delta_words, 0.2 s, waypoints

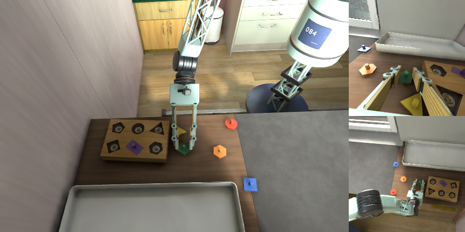R 7 736 360, -4 53 -85, -100 0 4, 44. Base. Camera 775, -4 83 56, 100 4 0

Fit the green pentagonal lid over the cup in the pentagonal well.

R right 0 tipaway 0 close 36 B500500500
